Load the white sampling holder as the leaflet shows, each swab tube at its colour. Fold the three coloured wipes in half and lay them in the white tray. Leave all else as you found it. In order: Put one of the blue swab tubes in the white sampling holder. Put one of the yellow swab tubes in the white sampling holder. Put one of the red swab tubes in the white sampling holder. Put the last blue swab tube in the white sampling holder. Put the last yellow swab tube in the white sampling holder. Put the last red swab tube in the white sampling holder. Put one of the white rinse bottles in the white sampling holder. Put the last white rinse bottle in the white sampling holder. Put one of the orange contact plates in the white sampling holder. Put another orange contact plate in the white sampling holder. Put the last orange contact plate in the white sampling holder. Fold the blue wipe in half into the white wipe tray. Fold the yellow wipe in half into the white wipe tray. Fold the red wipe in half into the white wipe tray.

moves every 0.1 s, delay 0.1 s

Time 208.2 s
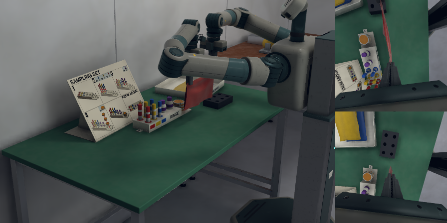C521 R557672822500600500580500441003e600613893 L526672780500600500580500441002e506623700

hold
hold
hold
hold
R502499501
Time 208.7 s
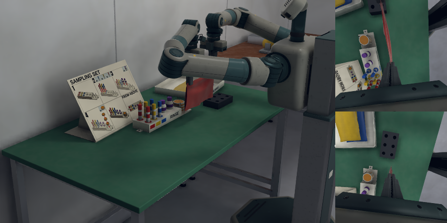C521 R556672822500600500580500441003e600613894 L526672780500600500580500441002e506623701

hold
hold
hold
hold
R502499501 L502499501
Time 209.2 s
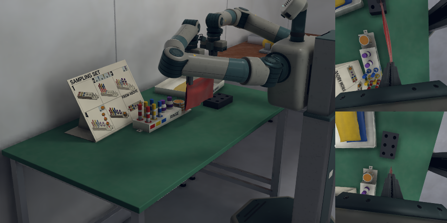C521 R556672822500600500580500441003e600613894 L526672781500600500580500441002e506623701

R503499505 L503499504
R504499510 L505499509
R506499517500499500500 L508498516500499500500
R508498523 L510498522
R510498529500499500500 L512497527500498500500
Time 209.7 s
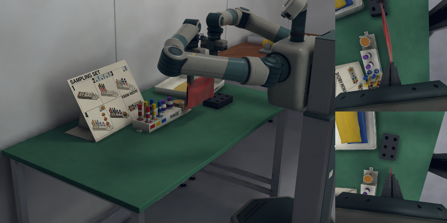C521 R557672826500600500581500441003e602613896 L527672784500600500581500441002e505622704

R512497534500498500500 L514497532
R514497539 L516497538500498500500
R515497544500498500500 L518497542500498500500
R517497549501498500500 L520497547500498501500e496489553
R517497553501497499500 L521497550501498501500e499488555
